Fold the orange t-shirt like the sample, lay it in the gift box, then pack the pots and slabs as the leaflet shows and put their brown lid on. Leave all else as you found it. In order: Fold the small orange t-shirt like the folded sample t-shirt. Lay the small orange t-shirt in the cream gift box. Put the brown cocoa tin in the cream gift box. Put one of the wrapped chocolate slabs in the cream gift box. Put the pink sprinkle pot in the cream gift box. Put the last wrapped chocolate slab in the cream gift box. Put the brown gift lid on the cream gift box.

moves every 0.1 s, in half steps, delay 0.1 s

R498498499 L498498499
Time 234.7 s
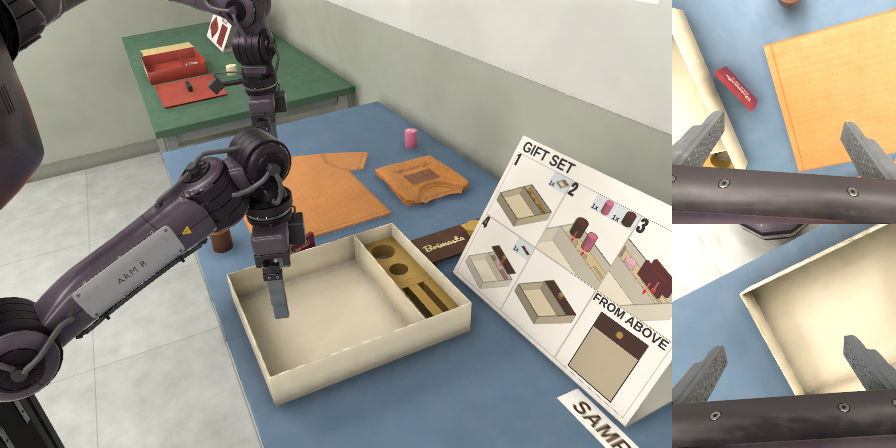C532 R464631412500600500495500600110e394603360 L451621515500600500495500600110e384527533

B501502501
L497498497 B503506503
B505512505
B508518508
B511525511
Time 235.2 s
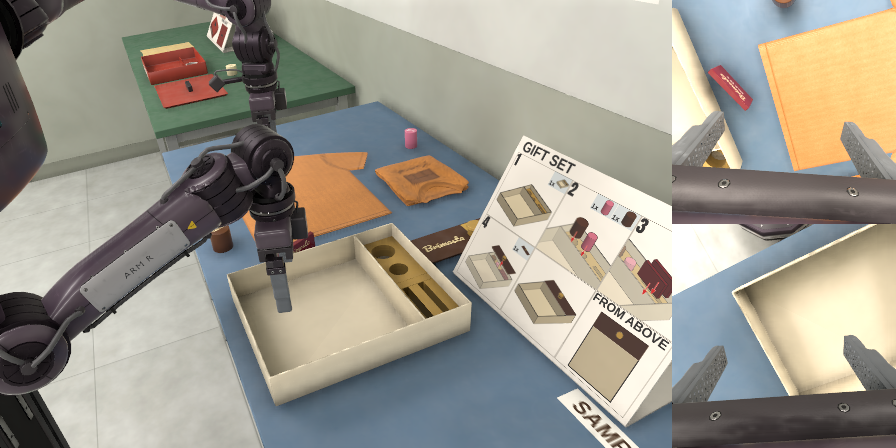C532 R465631418500600500493500600110e397603366 L451621521500600500493500600110e384527538

B514530513
B516535515
B517540517
B519544519
B521548521
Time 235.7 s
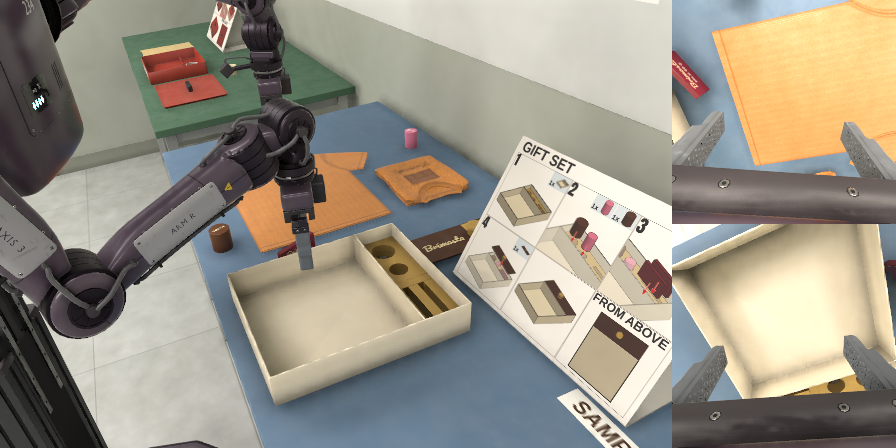C532 R472631446500600500487500599110e407603389 L451621547500600500487500599110e383527561

B522551523
R499500498 B523553524
B524555524
B524557524
B524557525
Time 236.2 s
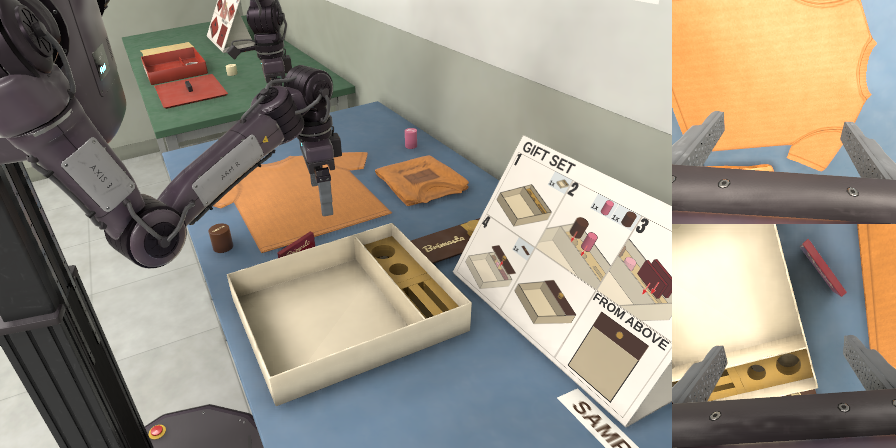C532 R478631483500600500479500598110e416603417 L449621582500600499479500598110e380527586

B525557525
B525556525
B524555524
B522552523
B521549521
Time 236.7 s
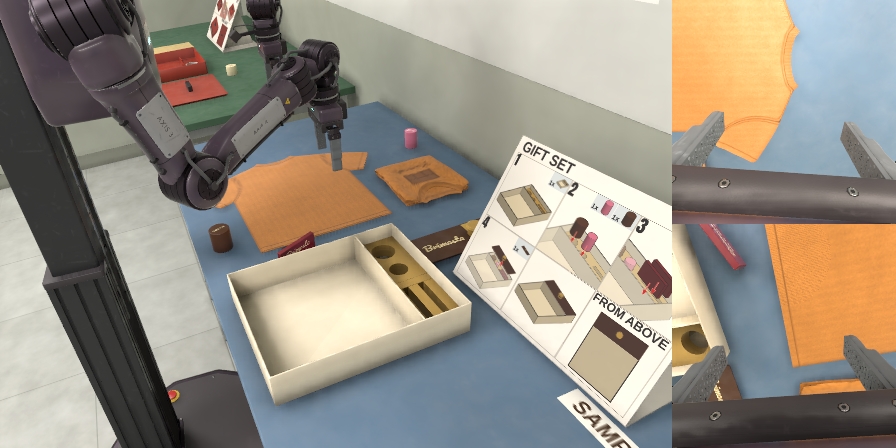C532 R481631526500600500470500595110e425603455 L442621622500600499470501595110e373527620

B520546520
B519542519
B517538517
B514533514
B512527512
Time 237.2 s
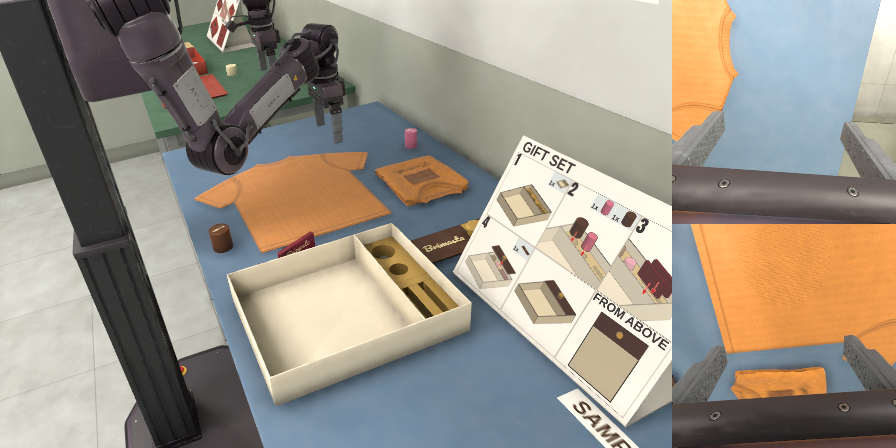C532 R480631561500600499463500593110e430603489 L434621654500600499463501593110e365527650

B510522510
B507516507
B504510504
hold
hold
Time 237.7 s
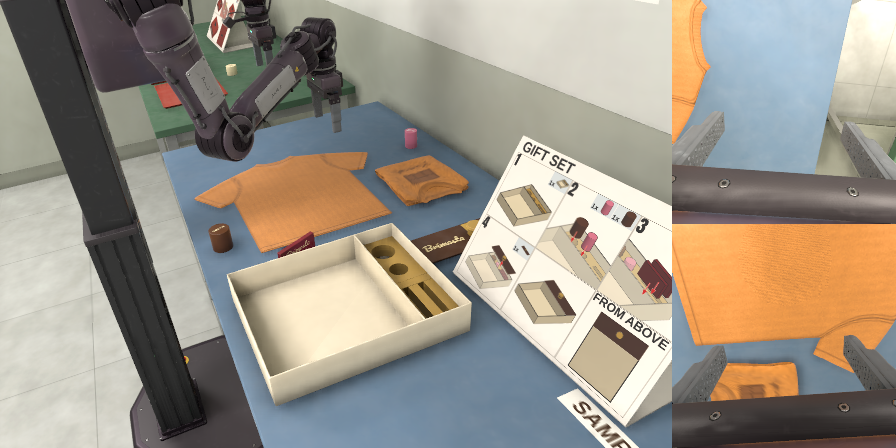C532 R479631572500600500461500592110e431603499 L431621664500600499461501592110e362527658

hold
R499498498
R503496503501500496500
R510492507501500489500
R517488510503502481500
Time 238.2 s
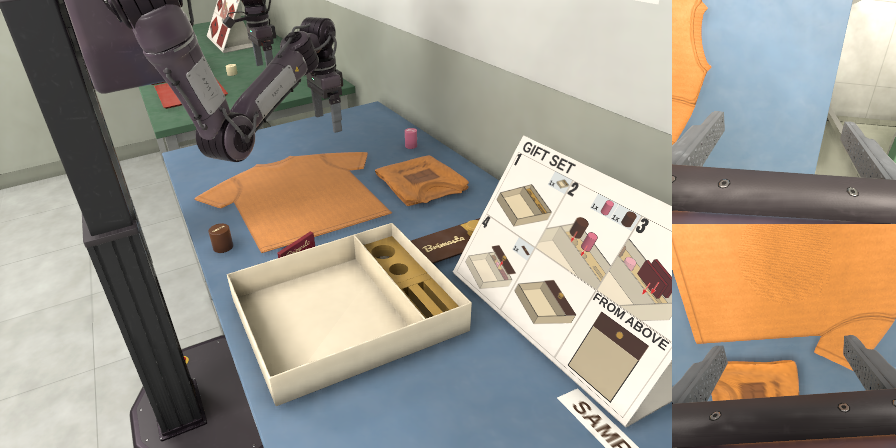C532 R479631572502600500461501592110e432603499 L431621663500600499461500592110e362527657

R522482512505502474500e523498487
R523478516508500471500e525496487
R524474525512500468500e534494482
R518474528515498465500e542490474
R509476533519494464500e547488468
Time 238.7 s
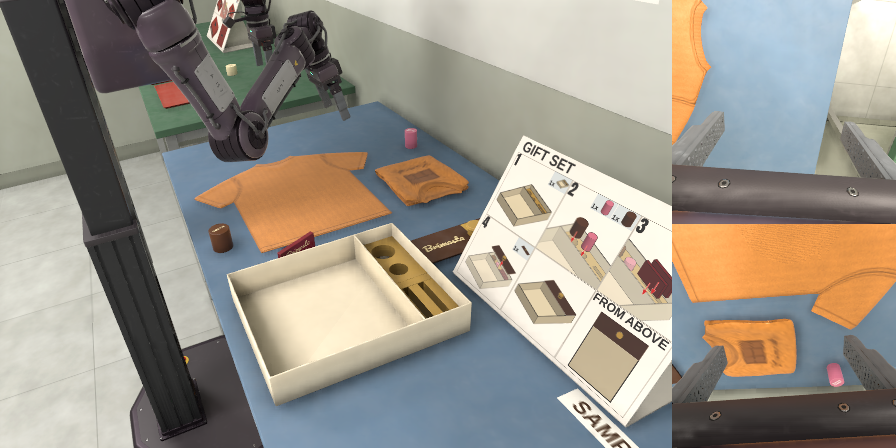C532 R486625579532594508462505592110e442602492 L431621664500600499461500592110e362527658

R497480532522492467500e549486466
R481488530526488474500e549482461
R467500522526484480500e551478459
R451516510522482490500e550474457
R438534493518482499500e547472454
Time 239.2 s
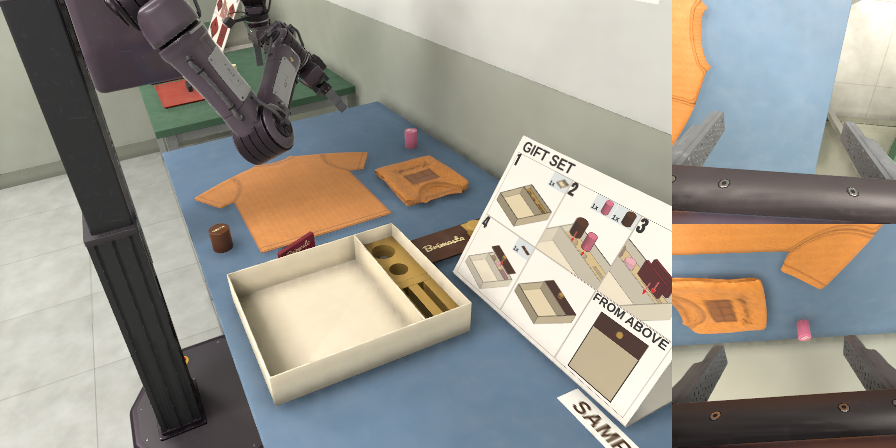C532 R482623586550581530453497588110e453598483 L431621664500600499461500592110e362527658

R430550472513482509500e547468452
R425564448505482517500e542466451
R425572424498486523500e536464450
R426576400492492529500e532462450
R432576382484498532500e527462455
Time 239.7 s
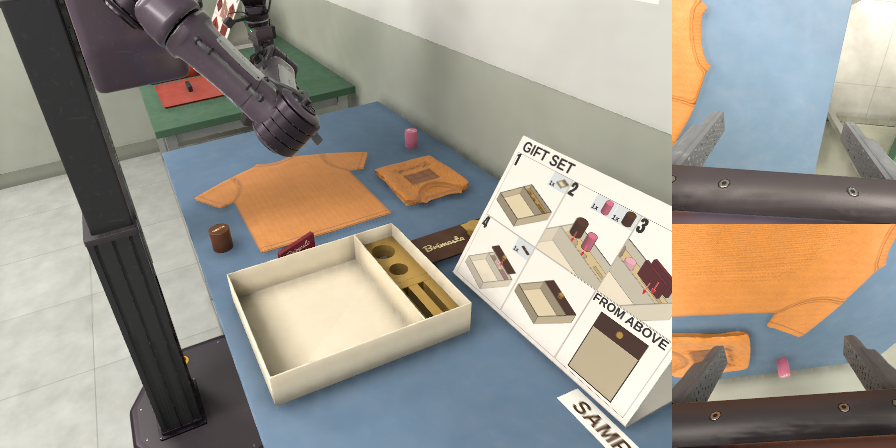C532 R460641570532586540442484580110e468585466 L431621664500600499461500592110e362527658

R438570368476504532500e522464459
R447560361473508530500e516464462
R453548364473512528500e515466465
R459536370472514525500e513470471
R467524381472514520500e510472476
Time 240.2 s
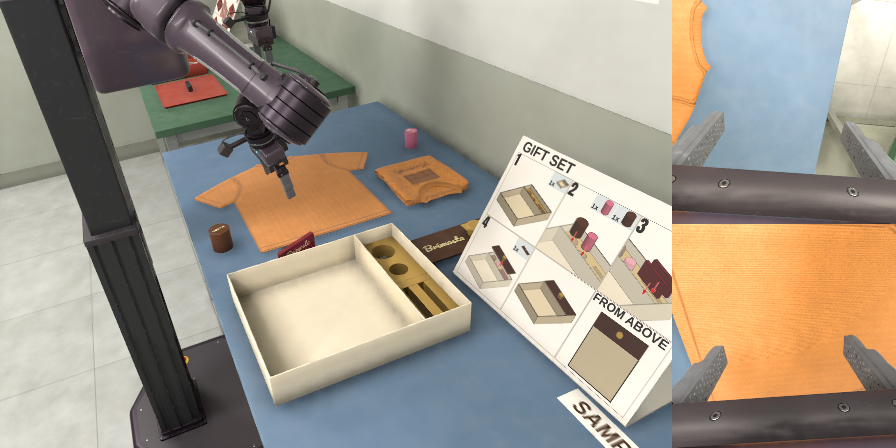C532 R447656538511597520452488587110e472577456 L431621664500600499461500592110e362527658

R473514397475512515500e507478481
R482508420480510512500e504482486
R486504444486508508500e504488493
R493502469491506505500
R494502487
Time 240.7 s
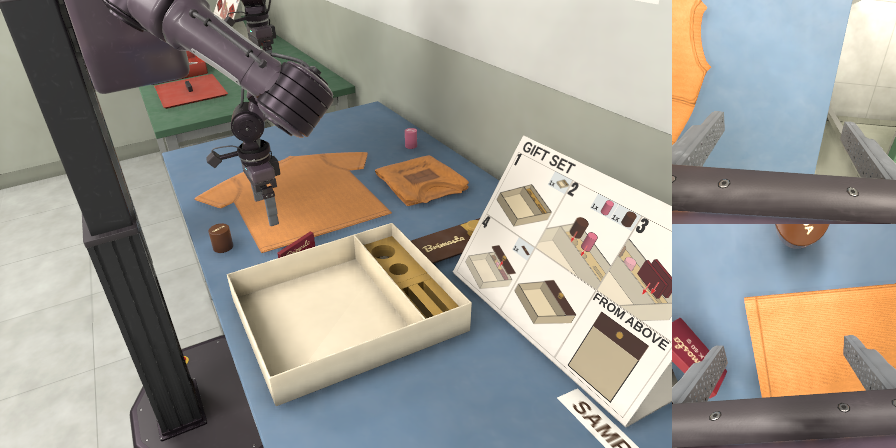C532 R441659516500600501462499592110e474571450 L431621663500600499461500592110e362527658

hold
R499500498
hold
R499500498500500500490 L498498494
R497500497 L494498485
R496500495500500500480 L489500474
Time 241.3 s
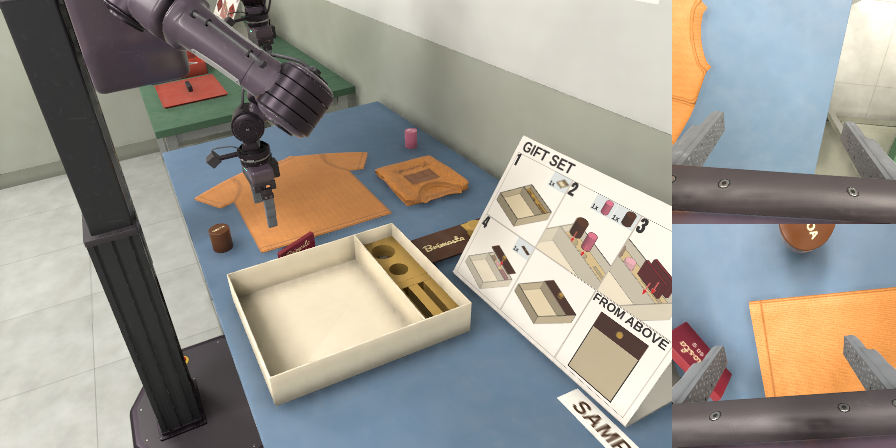C532 R441659515500600500462500593110e474571450 L431621663500600499461500592110e362527657

R494502493 L482502457500498500500
R494506493500500500470 L476506442500498500491
R494506493 L473510433500498500500
R493506491502500499483 L469512428500496500483
R493508491 L469514426
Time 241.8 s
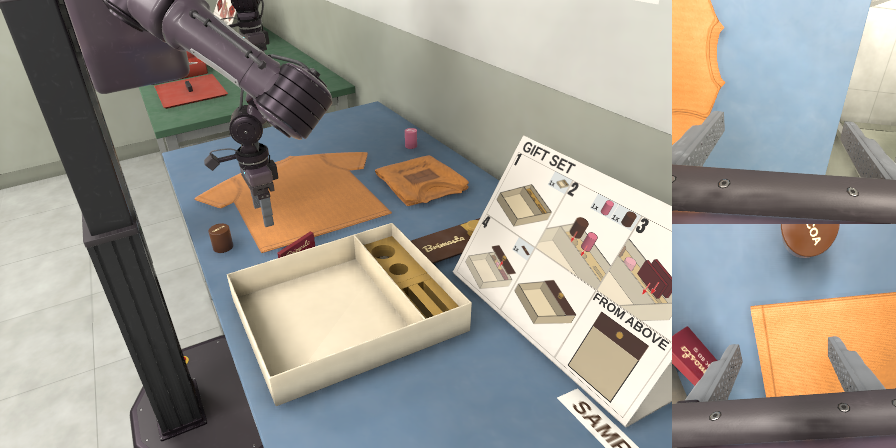C532 R440660514500600499462500593080e473572449 L426623651500600499459500591110e357530657

R493508491500498500490 L469518426500498500486
R492508494 L471520427500498500500
R492508494500500500490 L472522429500498500492
R494508493 L472524431500498500500
R494506493500500500490 L470526431500498500491
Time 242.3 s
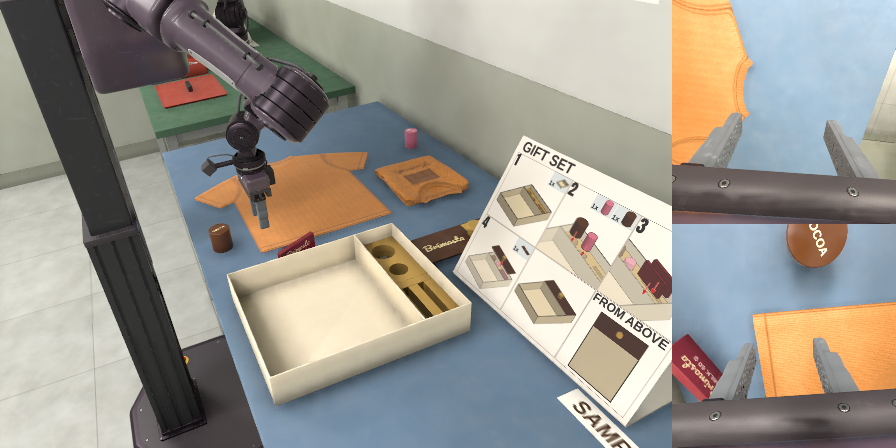C532 R438662513500600500462500592050e472572448 L418628632500600500457500590075e354532656

R494506493e500498500 L471526433499496498500e513512503
R496508495 L473528435499496498491e519516501
R497508497 L471530435e530514504
R496510495 L474532437500498500491e538520504
R496508495 L477532440
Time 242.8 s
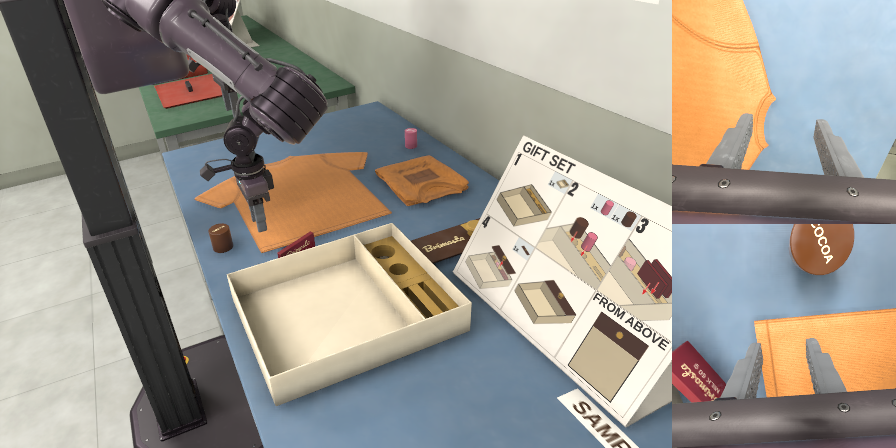C532 R437664512500600500462500592040e471573447 L410636614500600500455500589057e360535657

R496508495 L474534439498498501492
R496510495 L475536441500498500500
R497510497 L473536441500496500500e543544496
R497508497 L474536443e533550493
R498508499 L476538444499498498500e536550488
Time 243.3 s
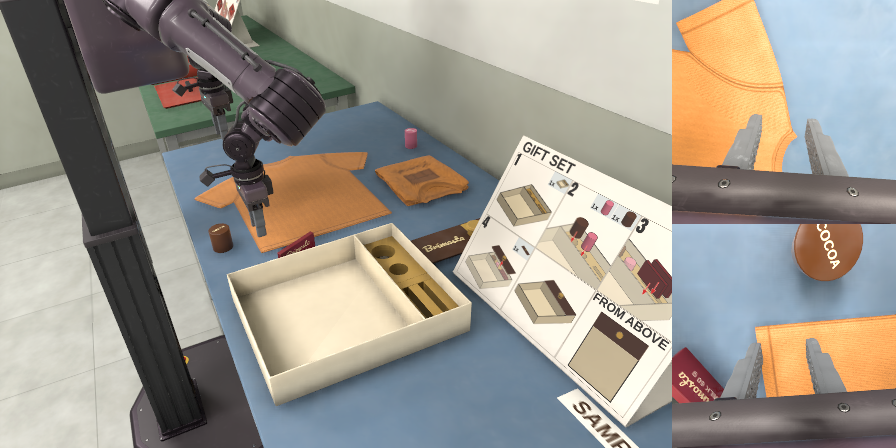C532 R437667511500600500462500592040e470573447 L404646598500600500452500588040e372543658

R498510499 L477540446499498498500e533552485
R497510497 L477540448500498500500e529556484
R499510496 L477538448500498500500e525558478
R499510496 L477540448500496500500e514560475
R498510499 L478544450e505558474
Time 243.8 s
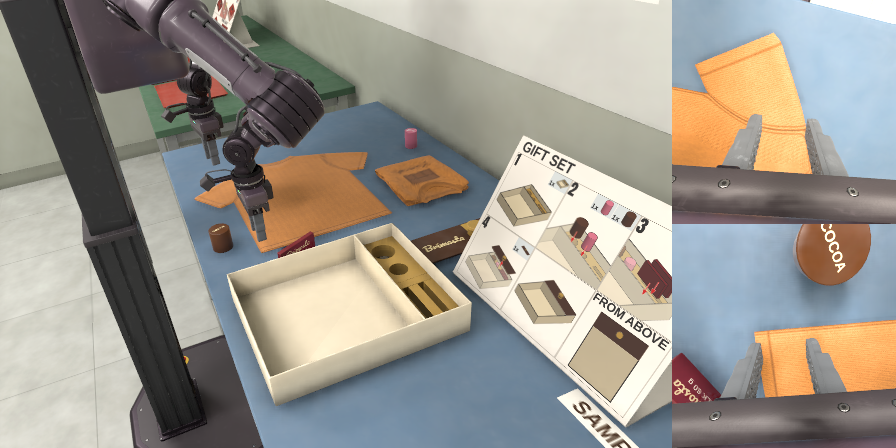C532 R437670510500600500462500592040e470573446 L397657584500600500450500587040e381559653

R498510499 L478546452499496498500e496556472
R498510499 L482546457499496498500e499546475
R498508501 L484544465500496500500e498538478
R498506501 L489534474e493528483
R499504498 L491522484e491518490
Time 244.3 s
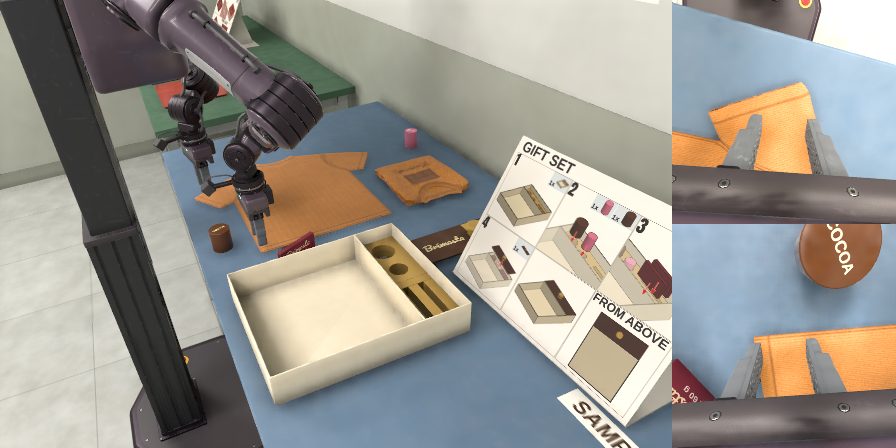C532 R436673510500600500462500592040e470574447 L392670572500600501447500585040e381573646

L495510491e495508495
hold
hold
L498500501
hold
hold
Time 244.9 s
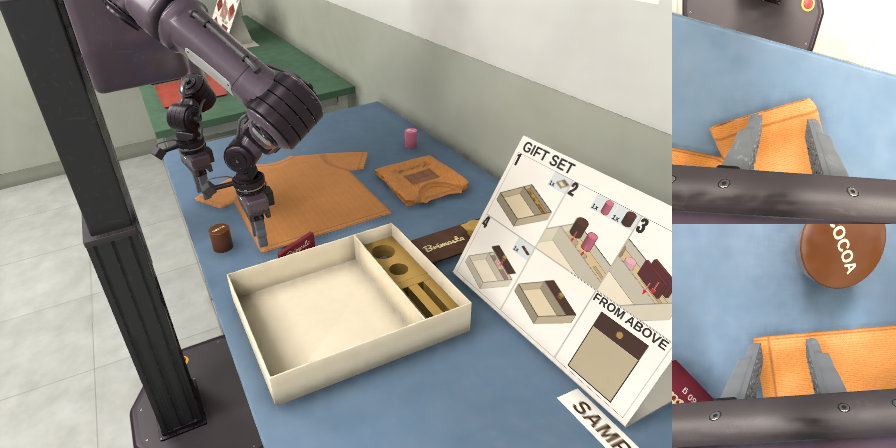C532 R437673510500600500462500592040e469574447 L391673570500600500447500585040e380575644

hold
R496498499
L496498499
hold
R498500501
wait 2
R498504501 L498504501
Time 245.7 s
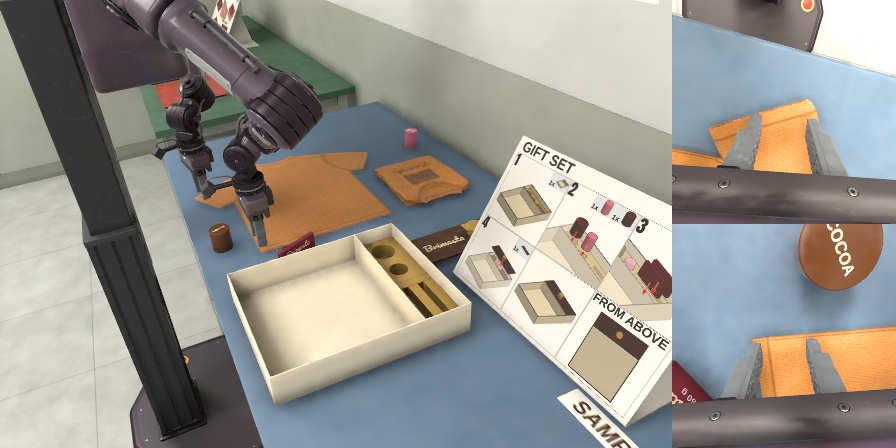C532 R436673510500600500462500592040e469574447 L391673570500600500447500585040e380575644

R499510502501500498500 L498512501498498501500
R499510502 L498516499
R498506501 L498516501
R498504499 L498512501
L498508499
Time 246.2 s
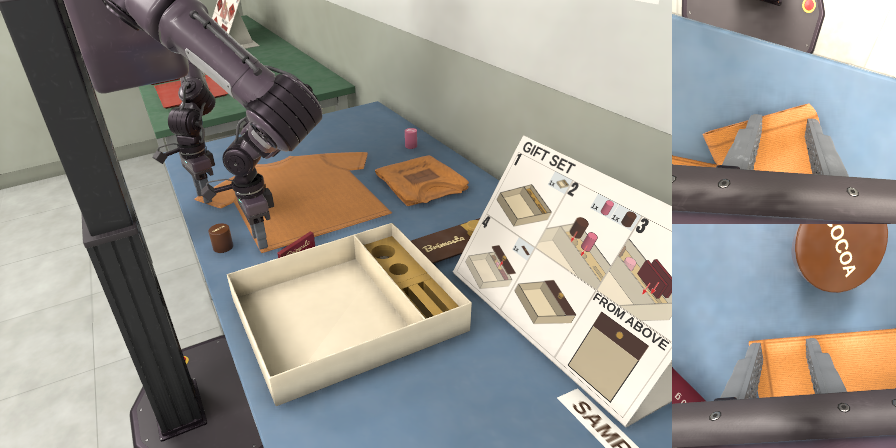C532 R436675511501600500462500592040e469575447 L391677570500600500446500584040e380576644

R500502500
R500504500
R498504501 L498504501
R498504499
hold
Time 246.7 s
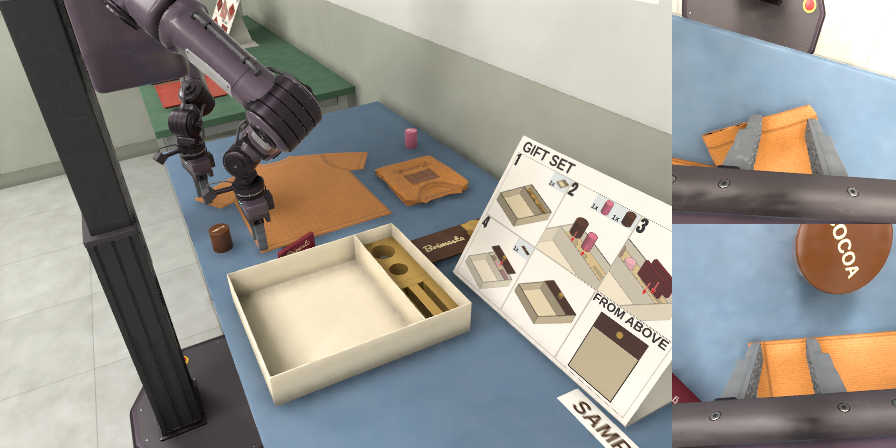C532 R436677511501600500462500592040e469575448 L391677570500600499446500584040e380576644

R499502498
R499504498500500500495 L498504501502500499495
R498504499
R499506498 L498504501500500500500
hold
R499504498
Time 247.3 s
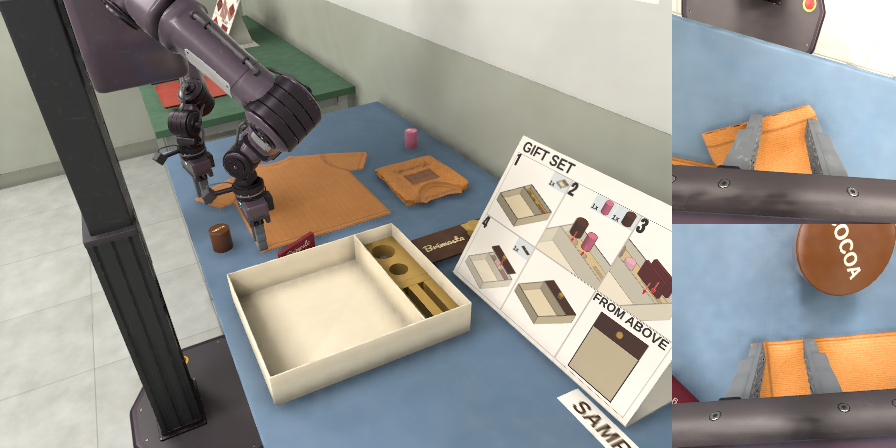C532 R436677511501600500462500592035e469575448 L391677570500600500446500584035e380576644

hold
R499504498500502500496 L498504501500500500496
hold
hold
hold
R498504499500500500496 L498504501502500499496
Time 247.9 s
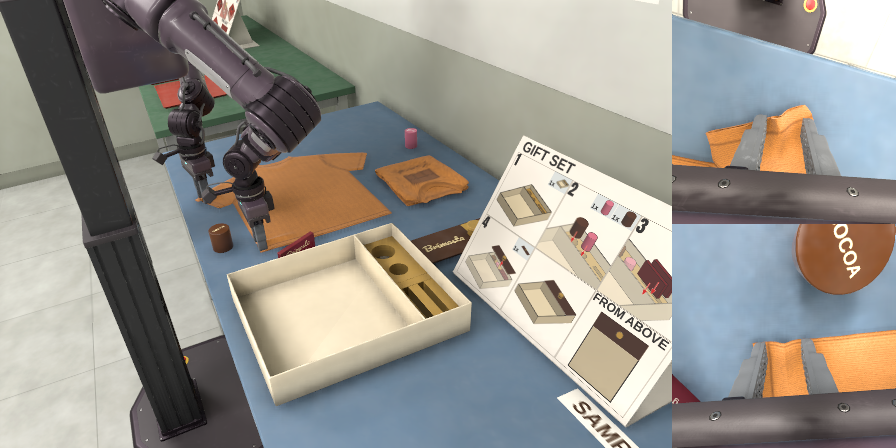C532 R436677511501600500463500593031e469575447 L391677570500600499446501584032e380576644

hold
hold
hold
R498504499501500502496 L498504501500500500496
hold
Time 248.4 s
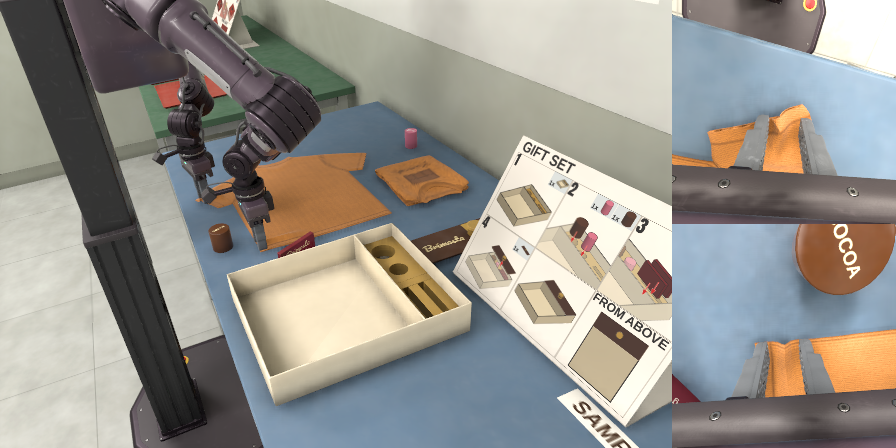C532 R436677511501600500463500593024e469576448 L391677569501600500446501584024e380576644

hold
hold
R498504499500500500496 L499504502501500502496
hold
hold
hold
